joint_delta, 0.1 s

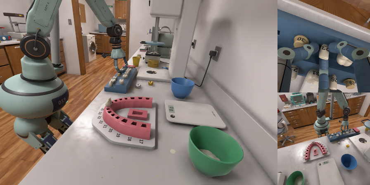R joints -35 13 122 -20 31 -30, 346 224 45, 16 0 -99, 17 99 3, 21, tips 0 -18 147, 16 9 146, -16 9 146. Torso joints 244. Base. Camera 557 -659 326, -8 90 -43, 99 12 7

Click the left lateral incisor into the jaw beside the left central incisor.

R500502501498496502501t500500500i499500500m500500501
